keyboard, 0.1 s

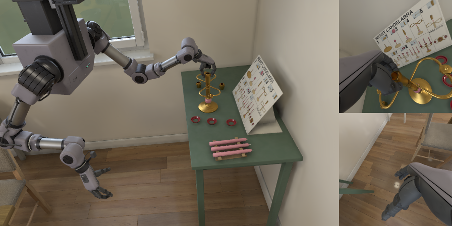R -379 963 740, 48 75 45, 6 49 -87, 96, tips 15 -12 123, 26 105 124, 5 106 125, -16 106 122, -40 102 103. L 144 796 1330, 0 100 1, -97 0 -23, 27, tips 15 -24 124, 22 -67 125, 5 -66 125, -11 -40 61, -27 -38 56. Base. Camera 1033, -6 62 78, 99 10 0

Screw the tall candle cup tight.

L> e3 x14
